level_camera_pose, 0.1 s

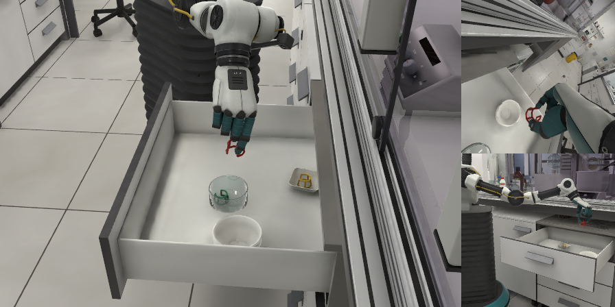R 8 523 774, -14 99 -3, 18 0 -98, 14, tips 15 27 125, 15 68 125, 7 44 66, -10 41 59, -21 40 54. Camera 776, 0 58 81, 100 1 0
R502631443486599497518500402014t500500500i500500500m500500500r500500500l500500500

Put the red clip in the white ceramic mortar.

R502631443486599498518500402000t501506499i501495499m500500501
